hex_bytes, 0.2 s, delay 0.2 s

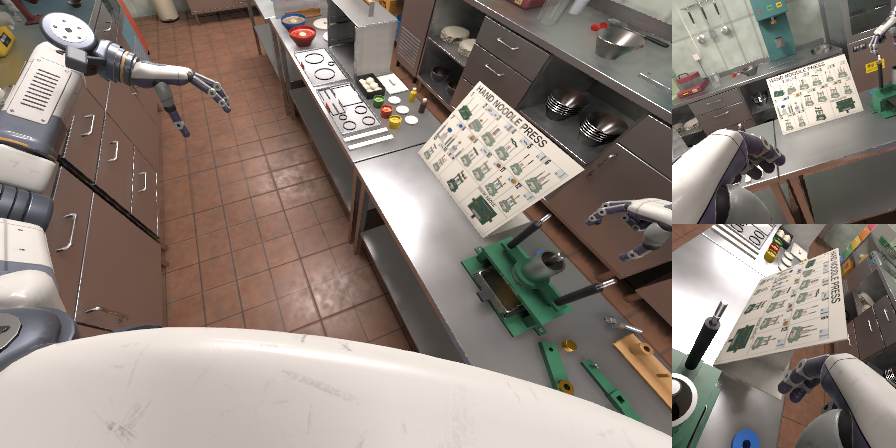R 594 487 270, -1 100 0, -19 0 98, 73, tips 15 3 124, 24 91 125, 6 91 125, -10 40 66, -22 39 60. L -290 359 500, 39 90 -21, -84 26 -47, 90, tips 15 6 124, 20 -99 125, 4 -99 125, -12 -99 121, -28 -99 105. Base. Head 9 58. Camera 1502, 0 85 53, 100 0 0

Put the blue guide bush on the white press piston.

74D8999EB7F58087CA3C98008008008008008008008008008008008008008008008008008008008008000F7800800800800800800800800800800800800800800800800800800800800
